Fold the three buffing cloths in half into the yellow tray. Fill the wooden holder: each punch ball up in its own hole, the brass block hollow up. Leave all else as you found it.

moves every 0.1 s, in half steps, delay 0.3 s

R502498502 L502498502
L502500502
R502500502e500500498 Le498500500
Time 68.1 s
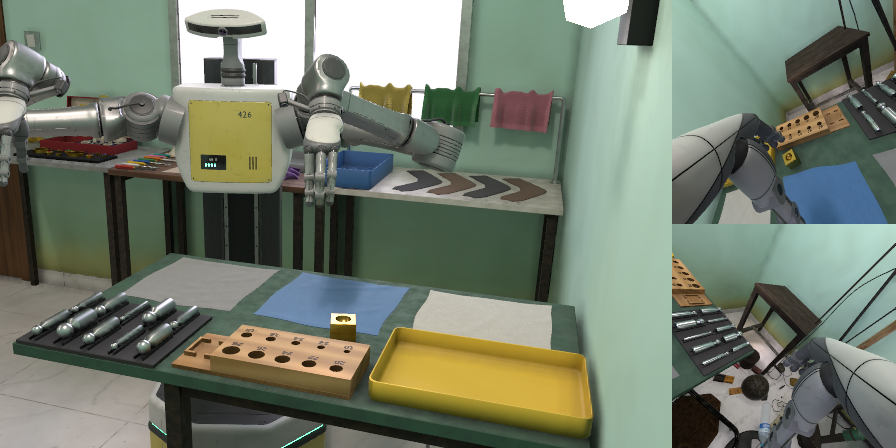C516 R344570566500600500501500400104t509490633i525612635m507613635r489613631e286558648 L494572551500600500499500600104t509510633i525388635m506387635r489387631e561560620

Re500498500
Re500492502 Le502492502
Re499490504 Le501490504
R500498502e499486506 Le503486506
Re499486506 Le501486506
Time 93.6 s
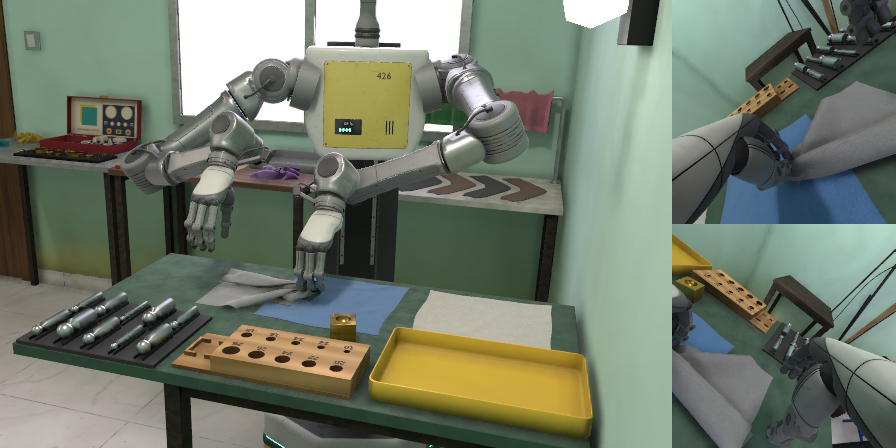C516 R442604574500600500471500404068t512509634i525593635m506594635r489594632e386583652 L492622561500600500529500596000t520444630i525431634m505439633r489437632e585545580

R519532509504500501500i500499500m500499500 Lt503474483
R517534508t501513498i499492499m500496499 Lt503474483
R515536508t500500501i500499500m500499500 Lt503474483
R511536506500500498500t500504500i500497500m500498500 Lt503474483
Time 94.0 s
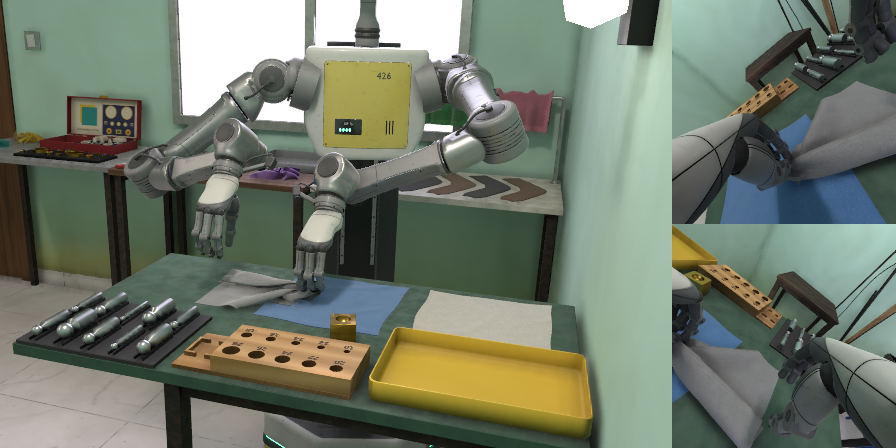C516 R445609575501600502471502404050t513518634i525584635m506585635r489585632e388586653 L492622561500600500529500596000t520444630i525431634m505439633r489437632e585545580

R507536505t499495501i500503501m500500501 Lt503474483
R505534505i500502500 Lt503474483
R505530505 Lt503474483
R505526505 Lt503474483
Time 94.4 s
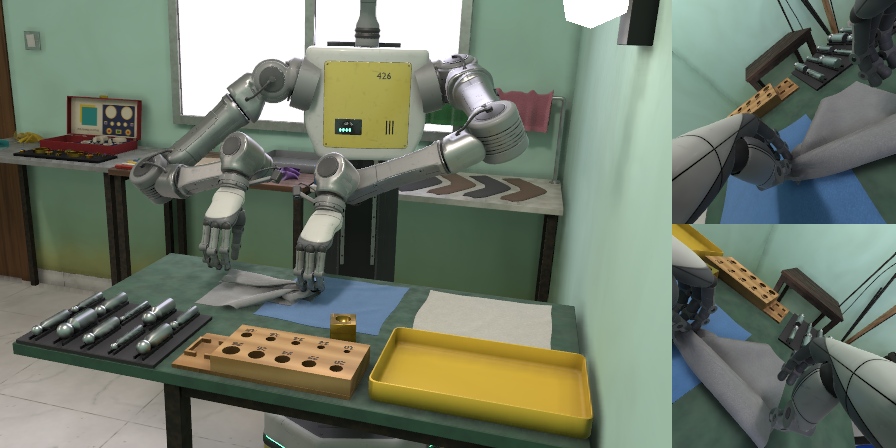C516 R448615577501600503471503404042t514523634i525579635m506582635r489583632e391590655 L492622561500600500529500596000t520444630i525431634m505439633r489437632e585545580

R504522503 Lt503474483
R502518502 Lt503474483
R502512502 Lt503474483
R502508502 Lt503474483
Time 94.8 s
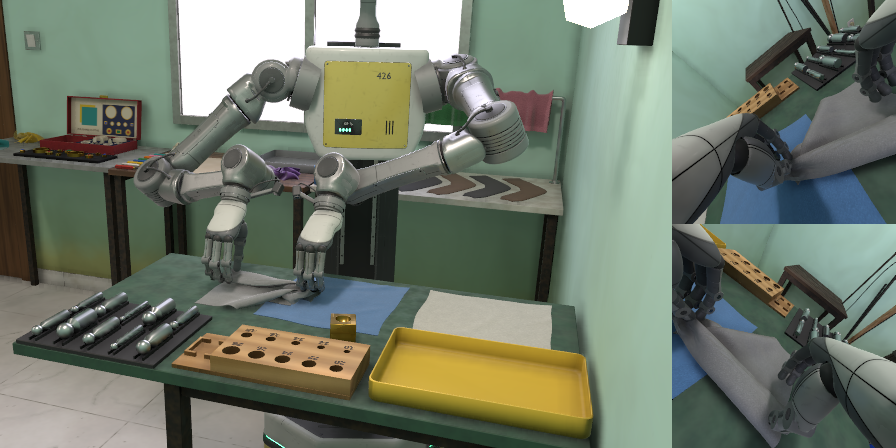C516 R449622577502600504471504404045t514520634i525582635m506582635r489583632e392593658 L492622561500600500529500596000t520444630i525431634m505439633r489437632e585545580

R502506502 Lt503474483
R502502502e499496496 Lt503474483
Lt503474483
L502498500t503474483
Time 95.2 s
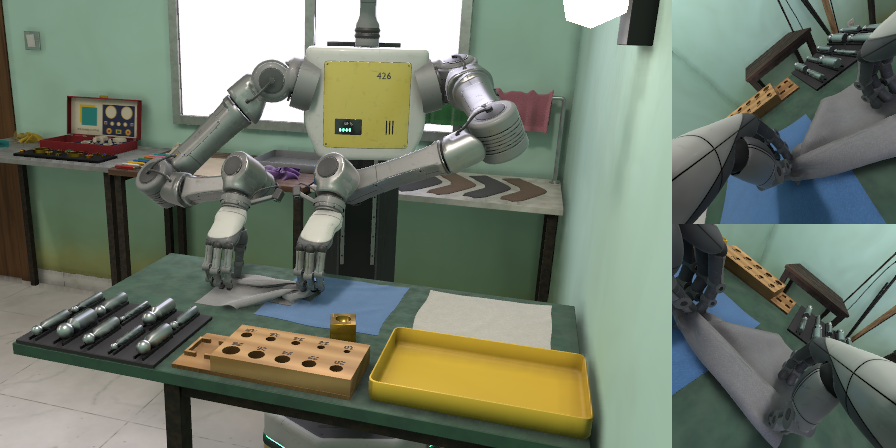C516 R449626577502600504471504404046t514520634i525582635m506582635r489583632e393594659 L492622561500600500529500596000t520444630i525431634m505439633r489437632e585545580

Lt503474483
Lt503474483
Lt503474483
Rt500503500i500498500m500497500r500497500 Lt503474483
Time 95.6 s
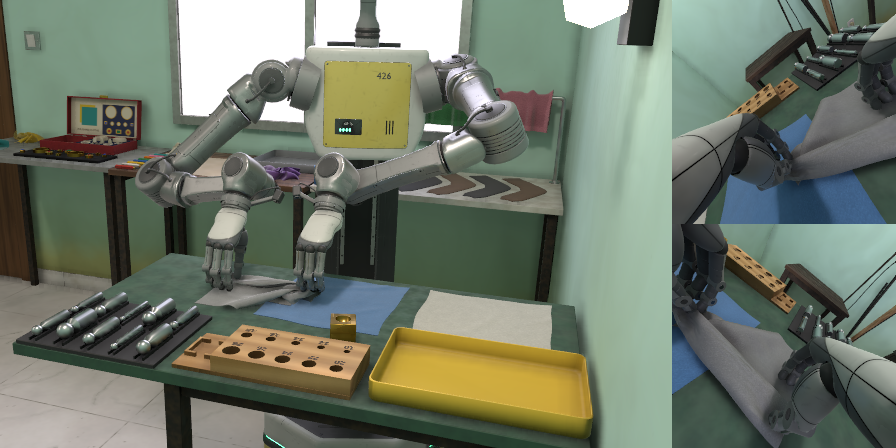C516 R449627577502600503471504404046t514520634i525582635m506582635r489583632e392593659 L492622561500600500529500596000t520444630i525431634m505439633r489437632e585545580

Rt501505500i500496500m500495500r500495500 Lt503474483
Rr500495500 Lt503474483
Rt501504500i500496500m500495500r500494500 Lt503474483
Rt501503500i500496500m500495500r500494500 Lt503474483
Rt500503500i500496500m500495500r500494500 Lt503474483
Rt501503500i500496500m500495500r500494500 Lt503474483
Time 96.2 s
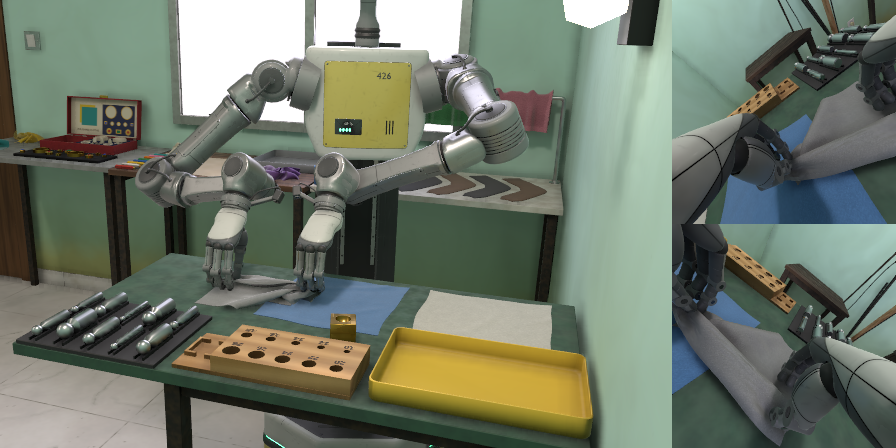C516 R449627577502600503471504404038t514524634i525578635m506578635r489578632e392593659 L492622561500600500529500596000t520444630i525431634m505439633r489437632e585545580

Rt501503500i500496500m500495500r500494500 Lt503474483
Rt501504500i500496500m500494500r500494500 Lt503474483
Ri500496500r500494500 Lt503474483
Rt501504500i500496500m500494499r500494500 Lt503474483
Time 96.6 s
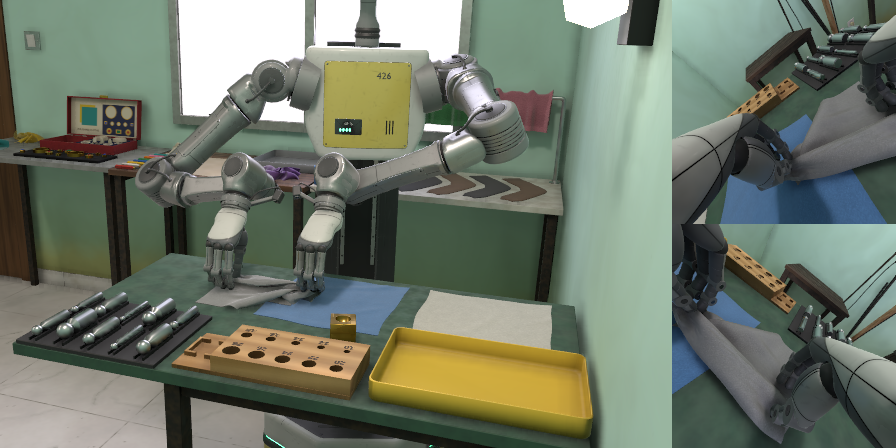C516 R449627577502600503471504404030t515528634i525573635m506574636r489570632e392593659 L492622561500600500529500596000t520444630i525431634m505439633r489437632e585545580

Ri500496500m500494499r500494500 Lt503474483
Rt501504500i500496500m500494499r500494500 Lt503474483
Rt501504500i500496500m500495500r500494500 Lt503474483
Ri500495500m500496500r500494500 Lt503474483
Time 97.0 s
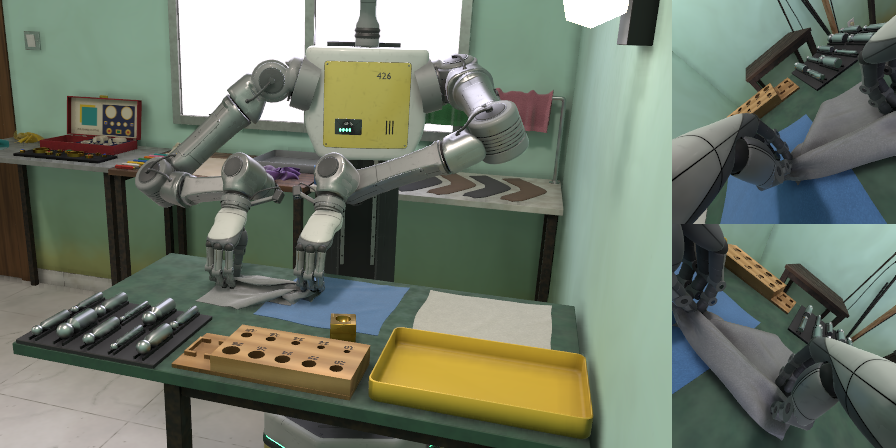C516 R449627577502600503471504404020t515532634i525568635m506568635r489563632e392593659 L492622561500600500529500596000t520444630i525431634m505439633r489437632e585545580

Rt501504500i500495500m500496500r500494499 Lt503474483
Rt501504500i500495500m500495500r500495499 Lt503474483
Rt501504500i500495500 Lt503474483
Rt501505500i500494500m500495500 Lt503474483
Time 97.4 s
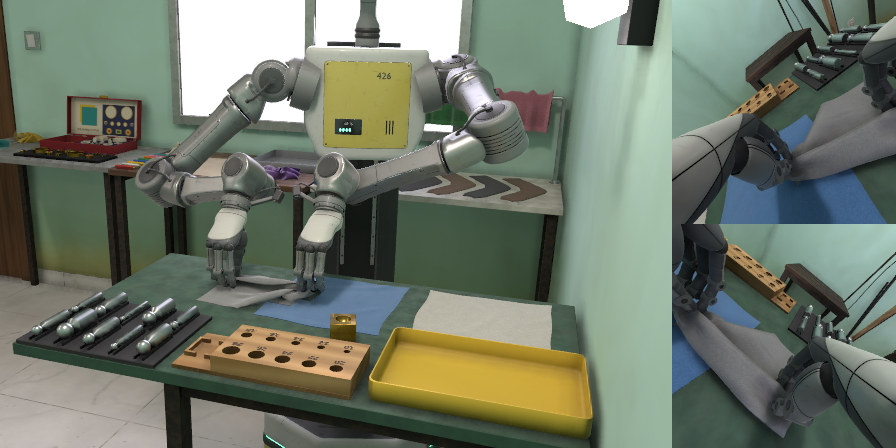C516 R449627577502600503471504404011t516536634i525564635m506562635r489556632e392593659 L492622561500600500529500596000t520444630i525431634m505439633r489437632e585545580

Rt501506500i500494500m500494500 Lt503474483
Ri500494499m500498499 L502498502t503474483
Rt501504499i500495499m500497498 Lt503474483
Rt501509498i499496499m500495498 Lt503474483
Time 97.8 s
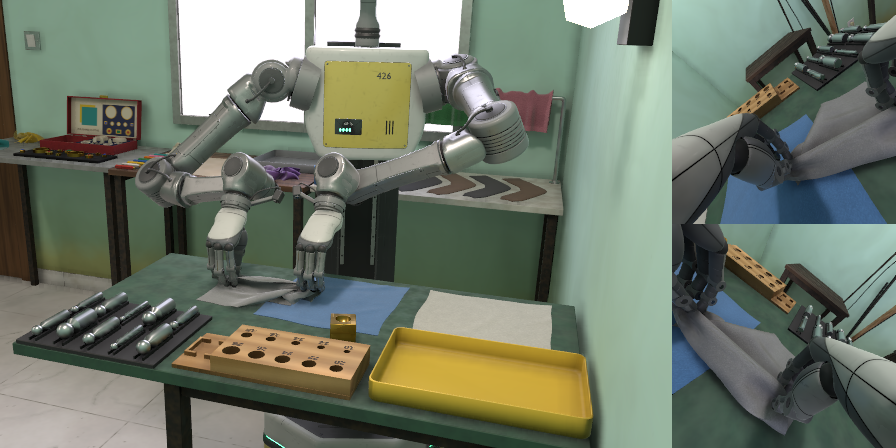C516 R449627577502600503471504404005t516537635i525558636m507560636r489552631e392593659 L492622561500600500529500596000t520444630i525431634m505439633r489437632e585545580

Rt502513496i498494498m500493498 Lt503474483
Rt502516495i498493497m499492497 Lt503474483
Rt502515495 Lt503474483
Rt501513496 Lt503474483
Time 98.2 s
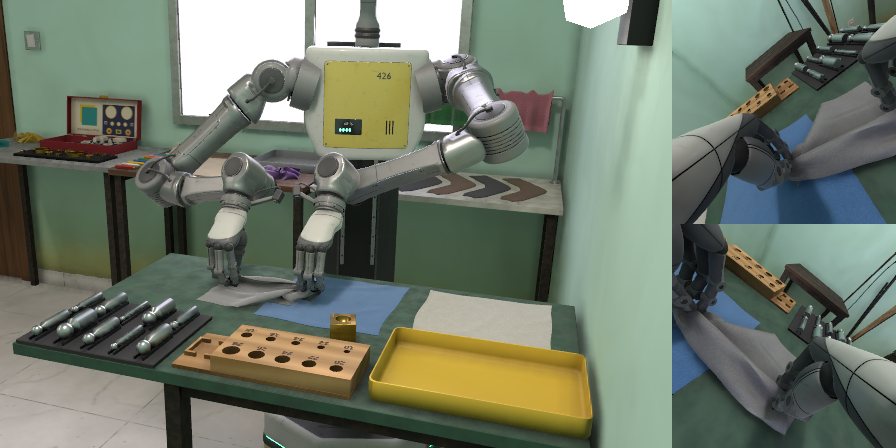C516 R449627577502600503471504404003t516538635i525555636m507560637r489552631e392593659 L492622561500600500529500596000t520444630i525431634m505439633r489437632e585545580

Rt501512496m500495498 Lt503474483
Rt501512496 Lt503474483
Rt501512496 Lt503474483
Rt501512496 Lt503474483
Rt501512496 Lt503474483
Rt501512496 Lt503474483
Rt501512496 Lt503474483
Rt501512496 Lt503474483
Rt501512496 Lt503474483
Rt501512496 Lt503474483
Rt501512496 Lt503474483
Rt501512496 Lt503474483
Rt501512496 Lt503474483
Rt501512496 Lt503474483
Rt501512496 Lt503474483
Rt501512496 Lt503474483
Rt501512496 Lt503474483
Rt501512496 Lt503474483
Rt501512496 Lt503474483
Rt501512496 Lt503474483
Rt501512496 Lt503474483
Rt501512496 Lt503474483
R502496500t501512496 L502496502t503474483
R502490498t501512496 L502492500t503474483
R500482498t501512496 L502488500t503474483
R501476496t501512496 L502486500t503474483
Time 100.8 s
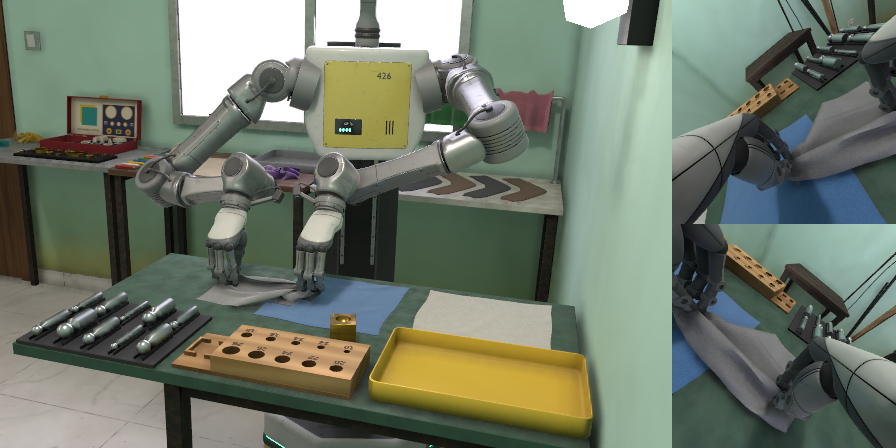C516 R449627577502600503471504404000t517541634i525555636m507557636r489552631e392593659 L492622561500600500529500596000t520444630i525431634m505439633r489437632e585545580

R499470494t501512496 L500480500t503474483
R499466492498500502500t501512496 L500476498t503474483
R497462492t501512496 L501472496t503474483
R497458490t501512496 L501470494t503474483
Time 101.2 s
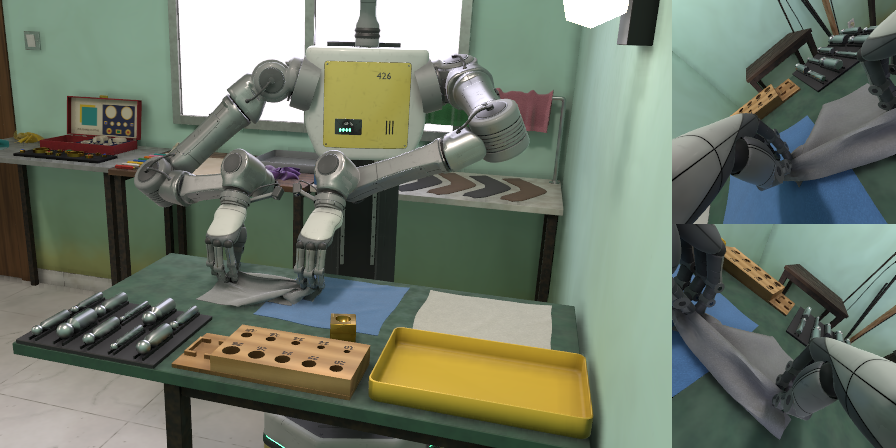C516 R449624576502600503471504404000t517541634i525555636m507557636r489552631e392593658 L492620561500600500529500596000t520444630i525431634m505439633r489437632e585544580

R498456488t501512496 L499468492t503474483e499472496
R498456486498500502500t501512496 L499466490t503474483
R496456483t501512496 L499464490t503474483
R496458483498500502500t501512496 L500464488t503474483
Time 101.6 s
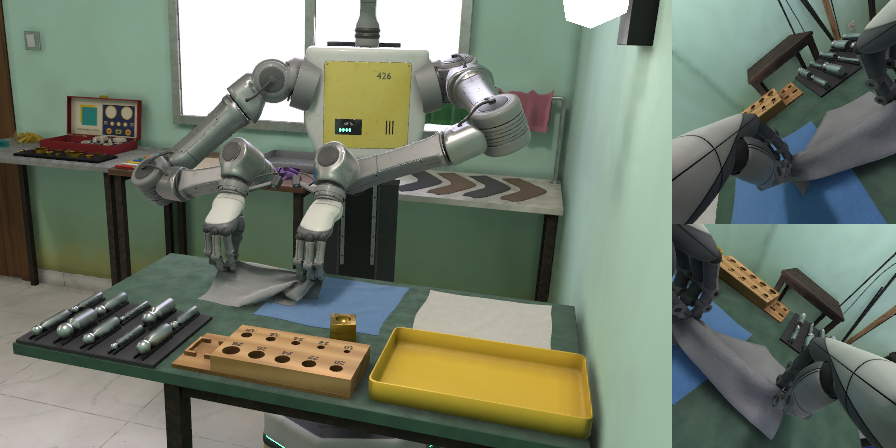C516 R448618575501600502471503404000t517541634i525554636m507557636r489552631e391591654 L492616560500600500529500596000t520444630i525431634m505439633r489437632e586541579

R497458481496500501500t501512496 L498464488498500500500t503474483
R497458481t501512496e494480473 L496464483t503474483
R495458481496500501500t501512496e494478471 L496462483498500502500t503474483
R495458481t501512496 L497462481498500502500t503474483
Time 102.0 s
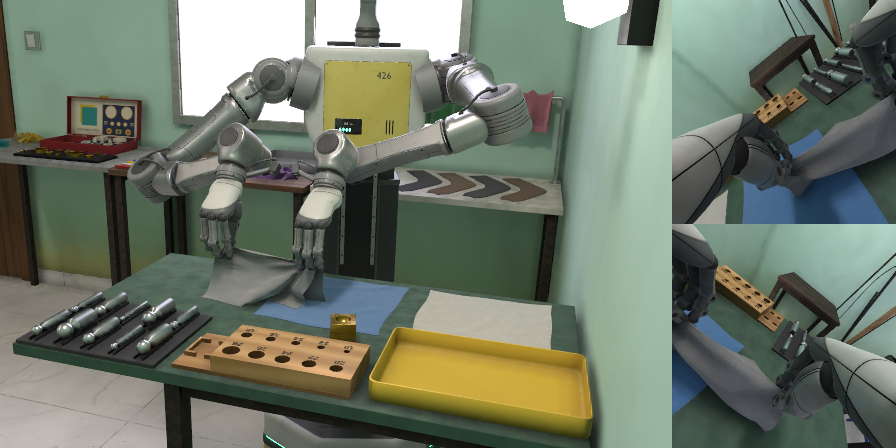C516 R447608571500600501471501404000t517541634i525554636m507557636r489552631e391588649 L491608557500600500529500596000t520444630i525431634m505439633r489437632e586535578

R495460479496500501500t501512496 L497462479496500501500t503474483
R495460477496500501500t501512496 L495462477496500501500t503474483e498476500
R495464479496500501500t501512496e499482478 L495464477496500501500t503474483e494474499
R495466479496500501500t501512496 L495464479496500501500t503474483
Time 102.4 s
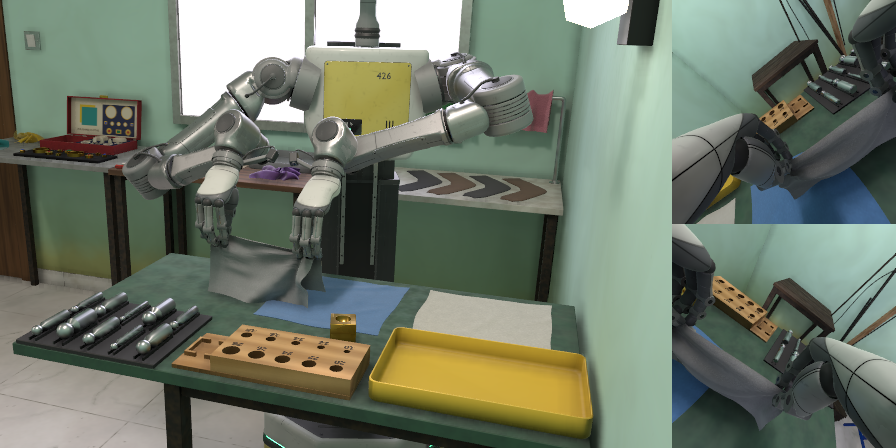C516 R446600566500600499471499404000t517541634i525554636m507557636r489552631e390584643 L490601553500600498529502596000t520444630i525431634m505439633r489437632e585531578

R494472483t501512496 L497470481496500501500t503474483
R496472483496500501500t501512496 L497470481t503474483
R498478488t501512496 L498476486t503474483
R497482490t501512496 L498480488498500502500t503474483
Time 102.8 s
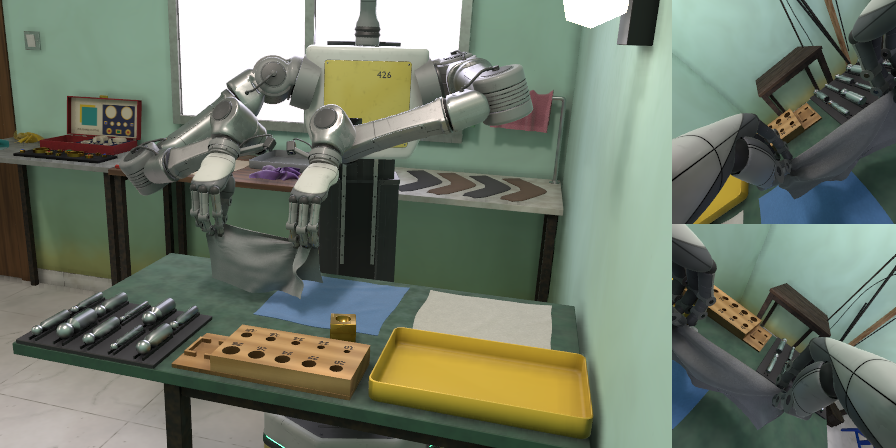C516 R445594562499600496471496404000t517541634i525554636m507557636r489552631e389580639 L489595549499600496529504596000t520444630i525431634m505439633r489437632e585526578

R499486492498500500500t501512496 L499484492t503474483
R501490494t501512496 L501488494498500500500t503474483
R500492498t501512496 L500492498498500500500t503474483
Rt501512496 Lt503474483
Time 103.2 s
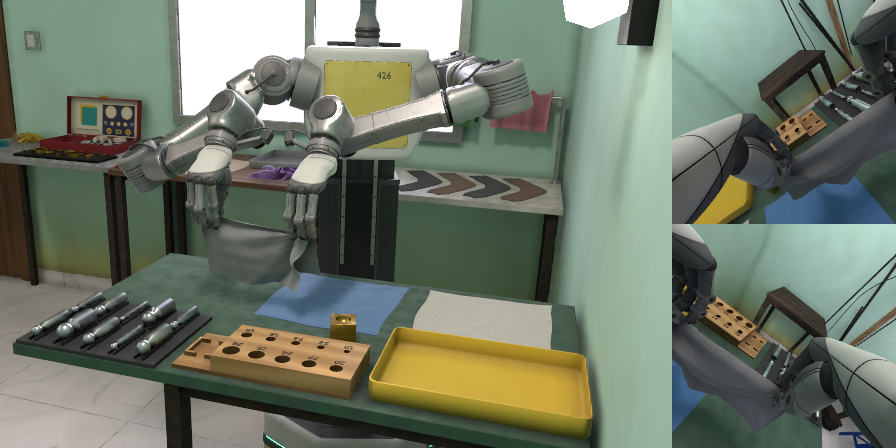C516 R443589558498600494471494404000t517541634i525554636m507557636r489552631e389578636 L487589544498600494529506596000t520444630i525431634m505439633r489437632e584523578

R502498502t501512496 Lt503474483
Rt501512496 Lt503474483
Rt501512496 Lt503474483
Rt501512496 Lt503474483
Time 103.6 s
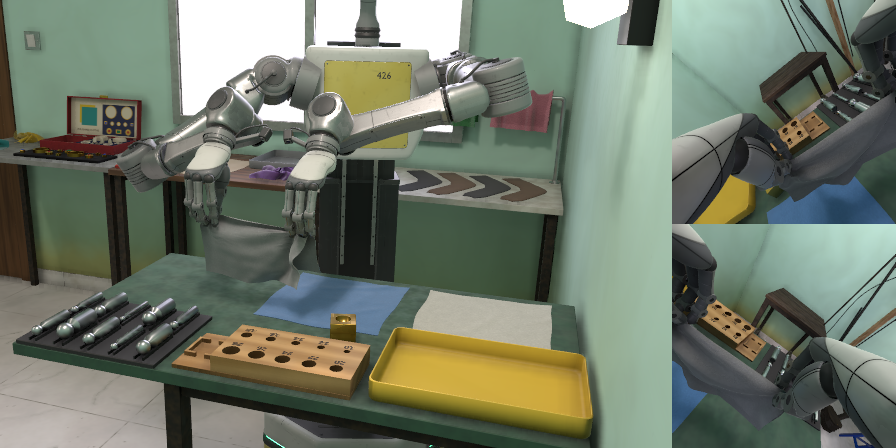C516 R443588557499600494471494404000t517541634i525554636m507557636r489552631e389578635 L487588543498600493529507595000t520444630i525431634m505439633r489437632e584523578

Rt501512496 Lt503474483
Rt501512496 Lt503474483
Rt501512496 Lt503474483
Rt501512496 Lt503474483
